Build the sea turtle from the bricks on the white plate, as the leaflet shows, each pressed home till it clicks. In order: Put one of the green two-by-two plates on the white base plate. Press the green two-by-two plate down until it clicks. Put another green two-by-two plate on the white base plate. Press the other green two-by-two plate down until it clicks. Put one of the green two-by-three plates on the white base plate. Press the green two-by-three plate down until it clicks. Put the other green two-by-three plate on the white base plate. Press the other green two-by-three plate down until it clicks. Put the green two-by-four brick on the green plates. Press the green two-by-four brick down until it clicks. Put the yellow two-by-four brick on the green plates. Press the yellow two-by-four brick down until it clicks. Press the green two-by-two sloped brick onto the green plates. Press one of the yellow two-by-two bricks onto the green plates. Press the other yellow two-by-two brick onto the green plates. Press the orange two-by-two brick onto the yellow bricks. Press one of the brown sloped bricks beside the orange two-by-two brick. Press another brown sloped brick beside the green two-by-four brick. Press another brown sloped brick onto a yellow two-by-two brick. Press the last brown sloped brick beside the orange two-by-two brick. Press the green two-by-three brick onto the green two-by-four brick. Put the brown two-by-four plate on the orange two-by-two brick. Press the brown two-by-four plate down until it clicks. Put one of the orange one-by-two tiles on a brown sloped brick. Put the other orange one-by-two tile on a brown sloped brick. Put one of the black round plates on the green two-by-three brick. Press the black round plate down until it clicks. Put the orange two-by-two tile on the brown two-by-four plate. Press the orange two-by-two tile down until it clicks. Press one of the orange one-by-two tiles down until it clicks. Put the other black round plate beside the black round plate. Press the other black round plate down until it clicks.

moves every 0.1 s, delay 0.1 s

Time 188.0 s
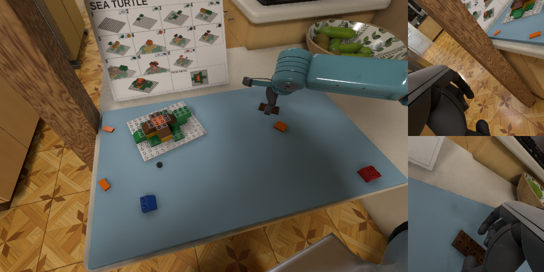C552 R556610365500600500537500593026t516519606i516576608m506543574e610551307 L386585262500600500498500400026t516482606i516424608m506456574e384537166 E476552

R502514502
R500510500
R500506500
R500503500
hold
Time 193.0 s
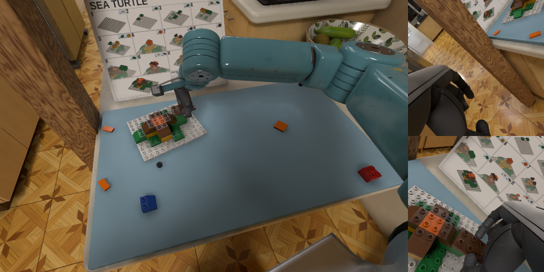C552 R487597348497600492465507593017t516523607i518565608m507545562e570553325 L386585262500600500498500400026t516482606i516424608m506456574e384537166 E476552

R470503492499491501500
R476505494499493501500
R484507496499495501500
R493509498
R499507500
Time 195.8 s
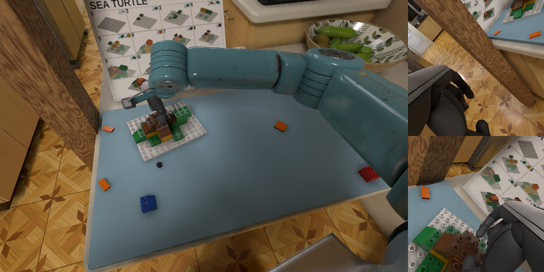C552 R470599346495600497453500588024t516518607i517570608m507545564e558555325 L386585262500600500498500400026t516482606i516424608m506456574e384537166 E476552

R495503507511498501500m500500506e498503499
R497504504506499501500t500501500m500499505
R499506501m500499504
R501508500
R502510499
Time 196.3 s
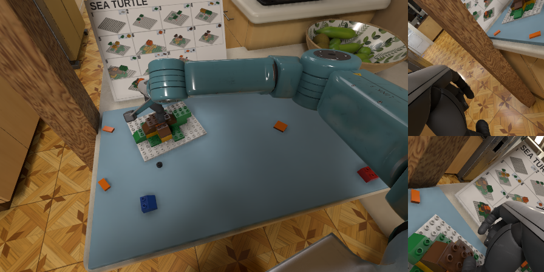C552 R468600350493599513451486586026t516518606i517576607m507544573e558556325 L386585262500600500498500400026t516482606i516424608m506456574e384537166 E476552

R502513499501500499500t501500500
R503517500
R503519500501500499500
R504522500t501498501
R504522500t501497502
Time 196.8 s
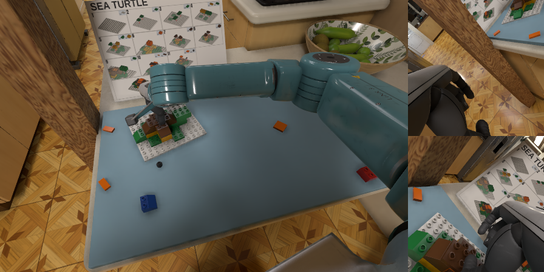C552 R468602350493599514450485585024t516521605i517576607m507544574e558558326 L386585262500600500498500400026t516482606i516424608m506456574e384537166 E476552

Rt501496502
Rt501494502
Rt501493503
hold
Rt501492503
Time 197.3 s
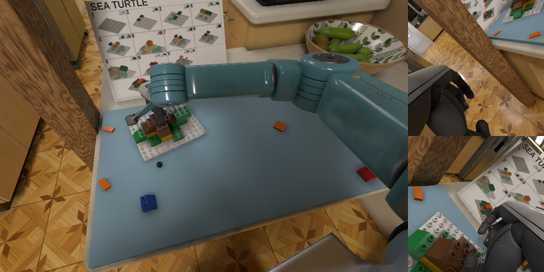C552 R468602350494599513450486586023t516522605i517576607m507544574e558557326 L386585262500600500498500400026t516482606i516424608m506456574e384537166 E476552

R503522500
R502524499t501491502
R502525498t500491502
R503526498501500499500t501490502
R505527499
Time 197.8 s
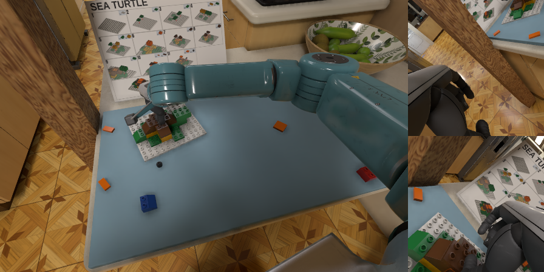C552 R468602350493599513450486586023t515521606i517576607m507544574e557558326 L386585262500600500498500400026t516482606i516424608m506456574e384537166 E476552

R507526501t503489502
R507526502t504488502
R505526502t503487502
R503526500
Rt502487502
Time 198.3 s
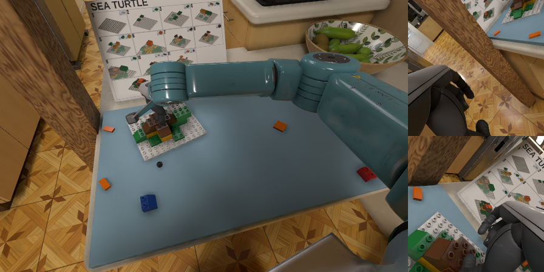C552 R468602350494599512450486586025t517520607i517576607m507544574e557557326 L386585262500600500498500400026t516482606i516424608m506456574e384537166 E476552

R504527498
R504527498
Rt502487501
Rt501486501
hold
R503525498
R501513499501500499500t501485500
R499500499500500500500e499497501
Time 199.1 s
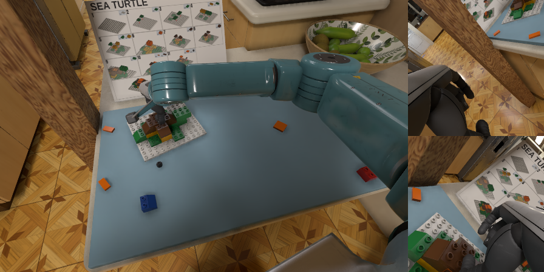C552 R468601350493599512450486586025t518520607i517576607m507544574e558557326 L386585262500600500498500400026t516482606i516424608m506456574e384537166 E476552

R496493493500499500500
R493490483501498500500t501490498
R486491469500496499500t499503498
R481497455498493498500t498509498
R477500446497492498500t498510498e473501496
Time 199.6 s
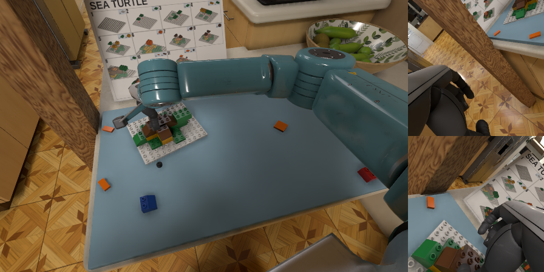C552 R464597340494599510446488584035t518509608i517576607m507544574e555555325 L386585262500600500498500400026t516482606i516424608m506456574e384537165 E476552

R476503443496492498500t499507498e469501495
R475505443496491497500
R476507444496491497500
R478509448497492498500
R481510454497493498500
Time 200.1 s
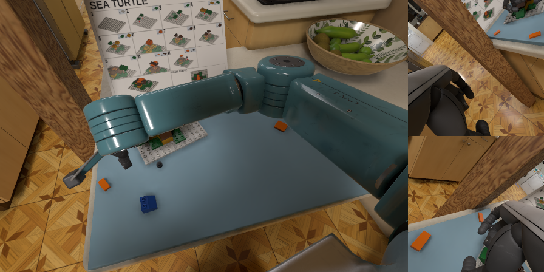C552 R452599310497600503434496575027t516518606i517576607m507544574e538557322 L386585262500600500498500400026t516482606i516424608m506456574e384537165 E476552

R484511463498495498500
R487512471498496498500e480504489
R492512481499497499500
R495510490499498500500
R498507496
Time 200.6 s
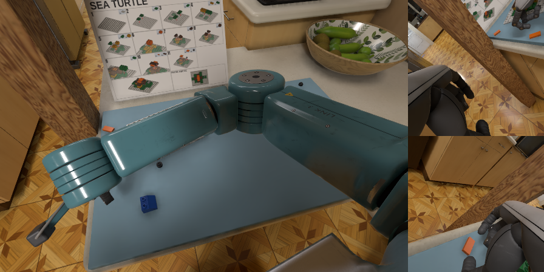C552 R445606294500600500428500569027t516518606i517576607m507544574e526561315 L386585262500600500498500400026t516482606i516424608m506456574e384537166 E476552

hold
R500501500
hold
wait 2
R499503507
R497507513
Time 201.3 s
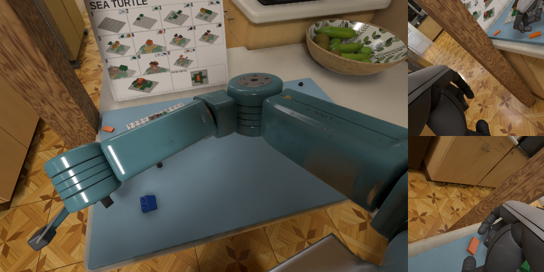C552 R445606294500600500427500569027t516518606i517576607m507544574e526561315 L386585262500600500498500400026t516482606i516424608m506456574e384537166 E476552

R496513516
R496517515
R498517510
R499514504
R500510501
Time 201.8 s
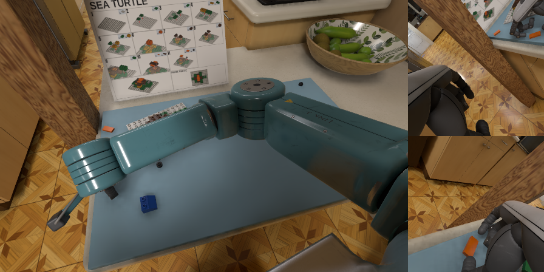C552 R443613300500600500427500569027t516518606i517576607m507544574e528564315 L386585262500600500498500400026t516482606i516424608m506456574e384537165 E476552

R500507500
hold
Rt501500500
Ri499500501
hold
Rt501502500i500498501
R500502500t500504500i500495500
Rt500504500
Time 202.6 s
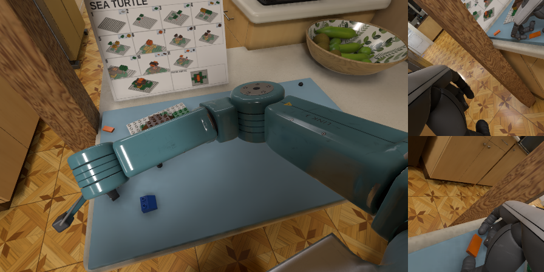C552 R443615301500600500427500569026t517518606i516575607m507544574e528566315 L386585262500600500498500400026t516482606i516424608m506456574e384537166 E476552

Rt500504500i501495500
Ri500495500
hold
Rt500502500i500496501
Rt500503500i500496501
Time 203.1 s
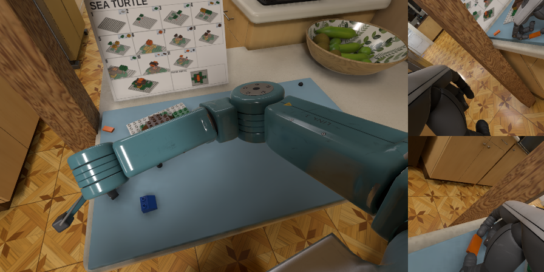C552 R443616301500600500428500569018t517523606i517568607m507544574e528566315 L386585262500600500498500400026t516482606i516424608m506456574e384537166 E476552

Rt500503500
Rt500500499i500499500
R501502499t500502499i500497499m500500499
Rt501505499i501495498m500500497
R501501499t501505499i501494498
R501499499t501506499i501493498m500500497
R500495499m500500497
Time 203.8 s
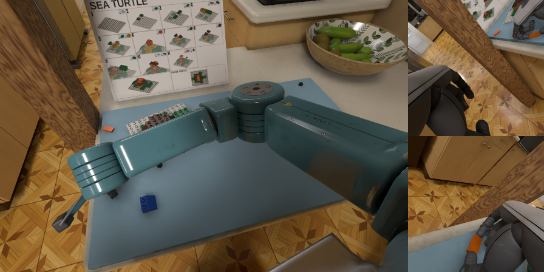C552 R443615300500600500428500569015t517525606i517567607m507544571e528566315 L386585262500600500498500400026t516482606i516424608m506456574e384537166 E476552

R500489500t500506498m500500497e498491503
R500485500m500500497
R500485500
R500486500m500500497
R500492500
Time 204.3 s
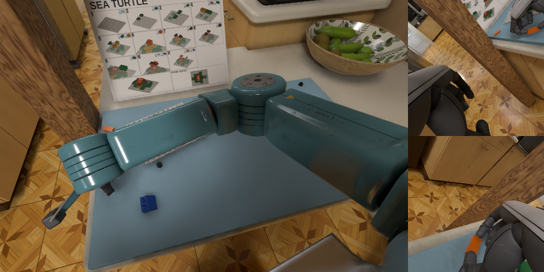C552 R443609300500600500428500569015t517525607i517567608m507544567e528562316 L386585262500600500498500400026t516482606i516424608m506456574e384537165 E476552

R500497500
Ri501493497m500501498
hold
R500499501500499500500
R503492506500495500500
R507486512499490500500
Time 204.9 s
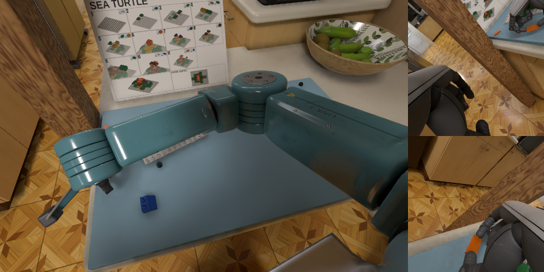C552 R443607301500600500426500567016t517525607i517567608m507545564e529560317 L386585262500600500498500400026t516482606i516424608m506456574e384537166 E476552

R513485522498483500500
R517486530497476500500
R520488535497471501500
R520491536497470501500
R521493537497470500500
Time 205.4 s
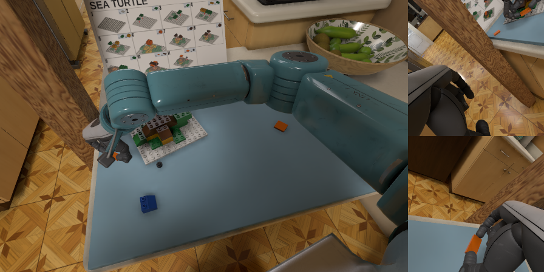C552 R451600314500600496406502534016t517525607i517567608m507545563e543556323 L386585262500600500498500400026t516482606i516424608m506456574e384537165 E476552

R520493538497470499500
R520495537498470499500
R519497534498471499500
R517498531498474499500
R515499527498476499500
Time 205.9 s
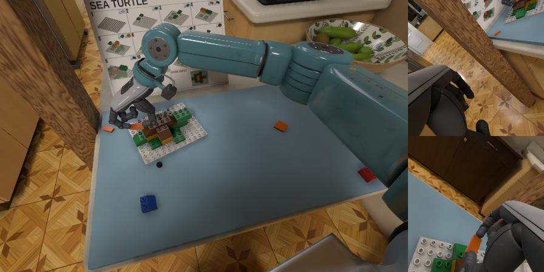C552 R462597334505600492402503483016t517525607i517567608m507545563e552553325 L386585262500600500498500400026t516482606i516424608m506456574e384537165 E476552

R513500524498479499500
R511501521499482499500
R509503517500485499500
R508504513500488499500
R504506507
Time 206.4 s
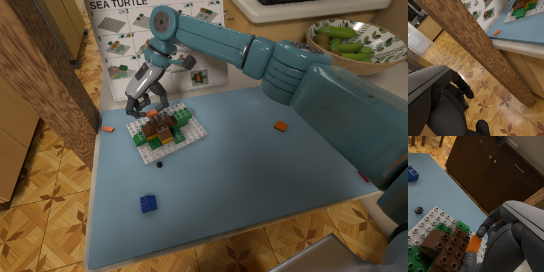C552 R469598345509599492414503449016t517525607i517567608m507545563e541552324 L386585262500600500498500400026t516482606i516424608m506456574e384537165 E476552

R501508503500498500500
R500507501
R500503500
hold
hold
R500501501499500498500
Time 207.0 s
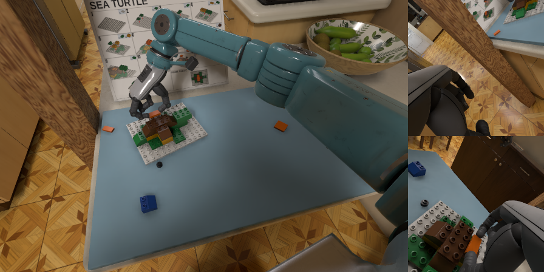C552 R469600346509599492415503448016t517525607i517567608m507545563e540553323 L386585262500600500498500400026t516482606i516424608m506456574e384537166 E476552

R499502501498500497500
R499503501
R500504500500500499500
hold
R500503499
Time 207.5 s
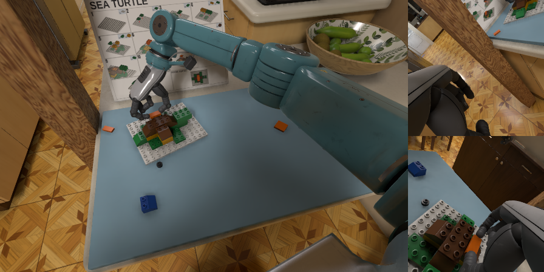C552 R469602346512599490415505448016t517525607i517567608m507545563e537552322 L386585262500600500498500400026t516482606i516424608m506456574e384537166 E476552

R500503500
R501504500
hold
R500503499
hold
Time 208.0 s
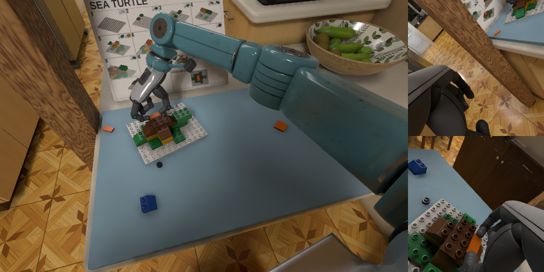C552 R469603346512599490415505448016t517525607i517567608m507545563e537553322 L386585262500600500498500400026t516482606i516424608m506456574e384537166 E476552

hold
hold
R501504500499500499500t499509496i502490496
R501507500t500512495i503487494
R502508499499500499500
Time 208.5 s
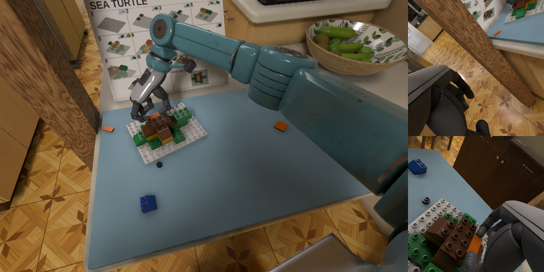C552 R469604346512599490415505448016t517525606i518567608m507545563e536553322 L386585262500600500498500400026t516482606i516424608m506456574e384537166 E476552

R502509499t500513495i502486494m500500499
R502509499499500499500
hold
hold
R501505500t501510497i502489496 L505498509500501501500t500498500i500503500
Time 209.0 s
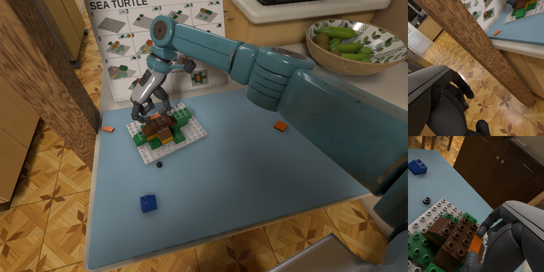C552 R469604346512599489415505448016t516525606i517568608m507545563e535553322 L386585262500600500498500400026t516482606i516424608m506456574e384537166 E476552

R501501500t500503499i500496499 L512496518500502502500t501496500i501505500
R500500500t500499500i500501500 L521497530500503504500i501505500
R501499500t500498500 L527499539500504505500t501497500i501505500
R502491500500501500500t500497500i500502500e506493503 L532502546500505505500
R505481500500502500500t500497500i500503500 L533505548501505506500i500502500
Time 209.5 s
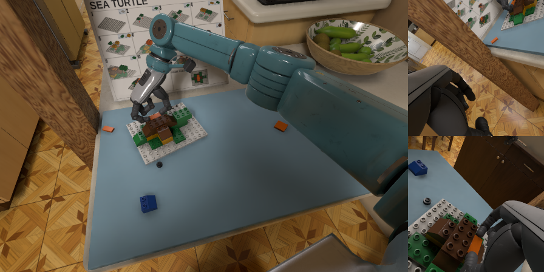C552 R469603346513598489415505448017t516524606i517569608m507545563e536553322 L395584275494600500493500400019t517478606i517431608m506456574e379538178 E476552

R518475499501507501500t499495500i499507500m500499503 L533506546501504506500t500497500
R532475498501513502500t500496500m500499506 L531507544501504505500t499499500i500503499m500500499e497504560
R546478497501518502500m500500507 L531507545501505505500t500499500i500501500m500501500
R554482495502521502500m500500506 L532509546501505506500t500499499i500503499
R558485494502523502500m499500506e582495491 L533512547501505506500t501499500i500499500
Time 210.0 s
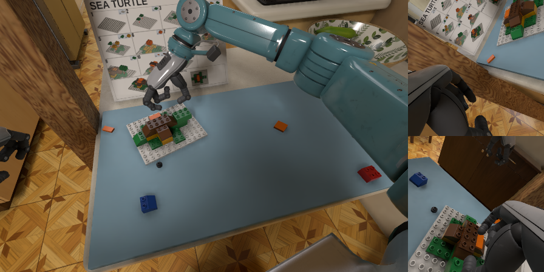C552 R484592345509599489406505468026t516519606i516576608m507544569e559550326 L412588300485599502484500401016t517475606i517433607m506457574e375541211 E476552

R559487494502523502500e578491483 L534513547502505506500
R560490494502523501500 L533515546502505506500t500500501m500499500
R560492494502523501500m500500501 L532518545502505505500
R560493494502524501500 L529519541502504505500
R560493494503524500500 L525521535502504504500e525508535
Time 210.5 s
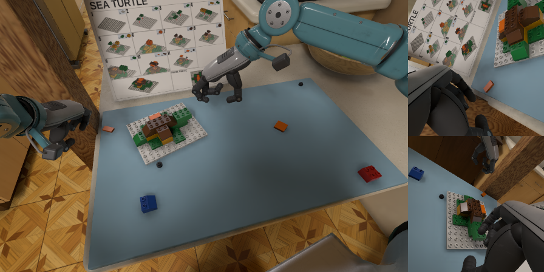C552 R516586342501600492401502510026t516519606i516576608m506544574e599547316 L429596325475597505476499403015t517474606i517432607m506456574e385546241 E476552

R560495494503523499500 L519522528501503503500
R559496495503523500500 L513522521501502502500
R554498496502521500500 L508520513501502502500
R548499496502519499500 L504516506
R540500497502516499500 L501510502
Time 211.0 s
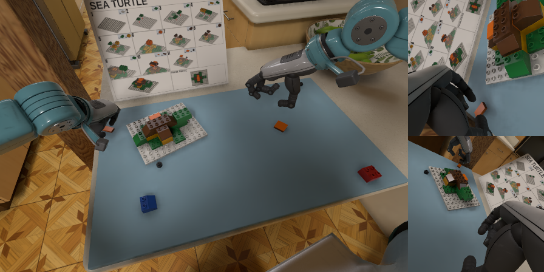C552 R545583339499600498413500550026t516519606i516576608m506544574e625539291 L437606336470595508472499404015t517474607i517432607m506456574e396551254 E476552

R533502497501513499500
R525503498501510499500 L500501500
R516504499501507499500
R508504499
R503502500
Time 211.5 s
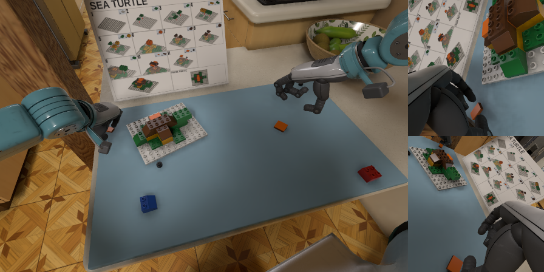C552 R559585338500600501425500566026t516519606i516576608m506544574e632533276 L437608337470595508472500404015t517474607i517432607m506456574e397553255 E476552

hold
hold
L496501507
L493503514
R500500500 L490508518
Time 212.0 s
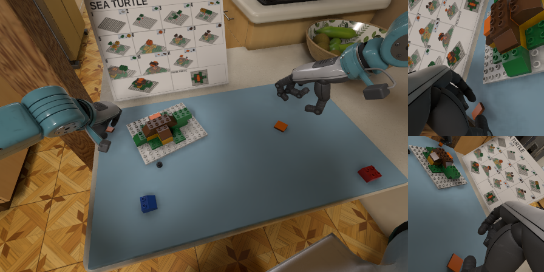C552 R560585338500600500425500566026t516519606i516576608m506544574e632533275 L436608339470595508472500404015t517474607i517432607m506456574e397553255 E476552

L489512517501500500500
L493513511
L497513504
L499510501
L500506500
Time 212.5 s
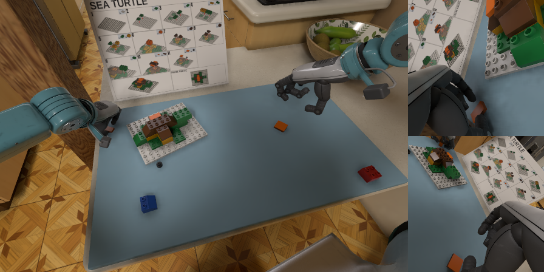C552 R560585338500600500425500566026t516519606i516576608m506544574e632533275 L433614344470595509472500404015t517474607i517432607m506456574e400556257 E476552

L500503500
hold
Li500500501
hold
Lt500497500i500502501
Lt500495500i500504501
Li500505501
Li501505500
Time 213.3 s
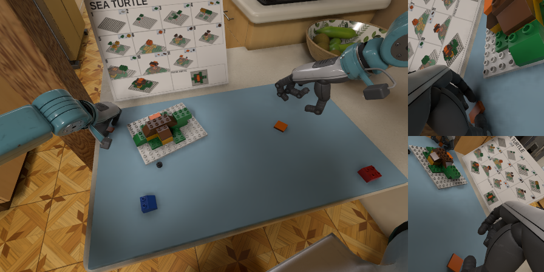C552 R560585338500600500425500566026t516519606i516576608m506544574e632533275 L432615345470595510472501404013t517472606i517433608m506456574e400557257 E476552

Lt501498500i501505500
Li501505500
Lt500498500i500505500
Lt500497500i500505500
Lt500497500i501505500
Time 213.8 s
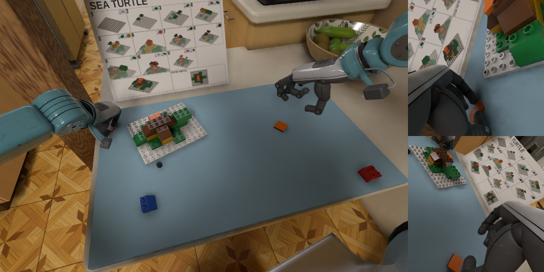C552 R560585338500600500425500566026t516519606i516576608m506544574e632533275 L433615345471595510472501404006t518468607i518439608m506456574e400557257 E476552

Lt500502500i500503500
Lt500500499i500502499m500500499
Lt501497497i501504497m500500497
Lt501494497i501506497
L500500499m500500497
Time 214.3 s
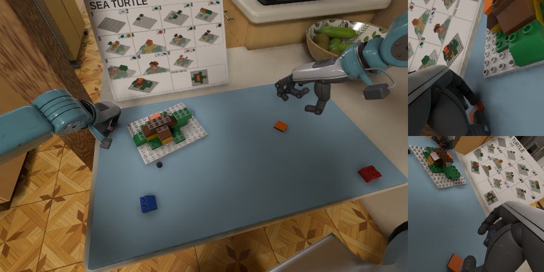C552 R560585338500600500425500566026t516519606i516576608m506544574e632533275 L433615345470595509472501404004t518467606i518440607m506456572e400557257 E476552

L500497499t500494498m500500497
L501493498m500500497
L502491498t500496498i501504498m500500497
L503491497t500498499i500503499m500500497
L503492496m500500497
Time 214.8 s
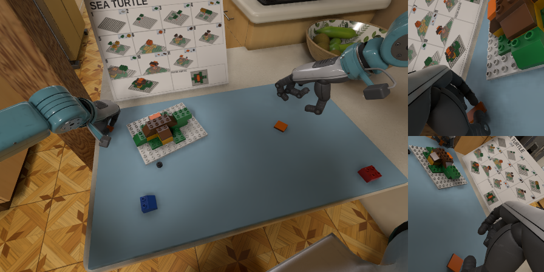C552 R560585338500600500425500566026t516519606i516576608m506544574e632533275 L433612344470595509472500404004t518467606i518441608m507456568e400556257 E476552

hold
hold
hold
L503498493499495497500e498496499
L507496485498491494500
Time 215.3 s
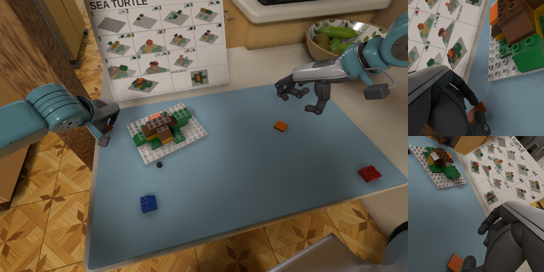C552 R560585338500600500425500566026t516519606i516576608m506544574e632533275 L434610342472596508474500403004t518467607i518441608m507456566e399554256 E476552

L511496475498485490500
L514499467497480487500
L514502463498478485500
L514504464499479485500t501497498
L512506469500482488500t501496498i501504498m500499499e492511486
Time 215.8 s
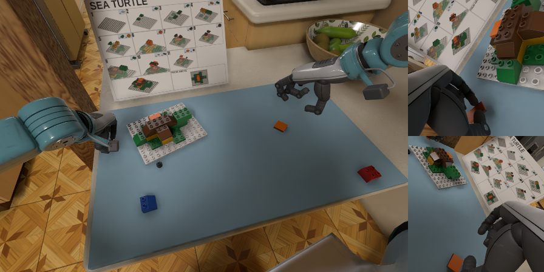C552 R560585338500600500425500566026t516519606i516576608m506544574e632533275 L441610327491600499504500400004t518467607i518441608m507456565e395557251 E476552

L510507476500486491500i501505497m500499498
L506510485500491494500t500496498i501504498
L503511493500496497500t499498499i500503499
L501508498m500500501
hold
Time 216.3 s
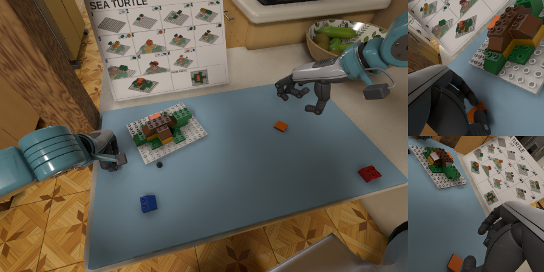C552 R560585338500600500425500566026t516519606i516576608m506544574e632533275 L445615318503600499522499402004t518467607i518441608m507455564e393563246 E476552

Lt500498498
Lt500497498i501504498
Li500503498
Lt500499500i500501500
L501500500t500501500i500499500
L501499500t500502500
L500498500t500503500i500498500
L500491500500502500500t500504500i499495500m500500501
L499485500500506500500t499508501i499490500m500501505
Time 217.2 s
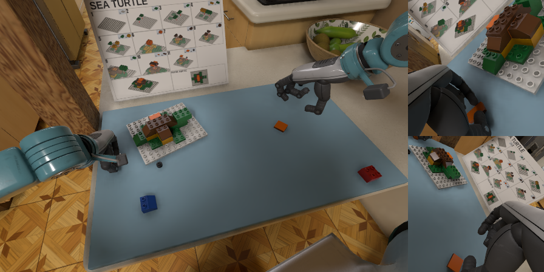C552 R560585338500600500425500566026t516519606i516576608m506544574e632533275 L445614317503600499521498402008t518469606i518439608m507455565e392562246 E476552

L498485499500516500500t498512500i498486499m500500506
L497489497500525501500t499508500i499489500m500500506
L496493496500530501500t499505500m500501505
L496495495500531500500t500502500e488485487
L496496496501532500500
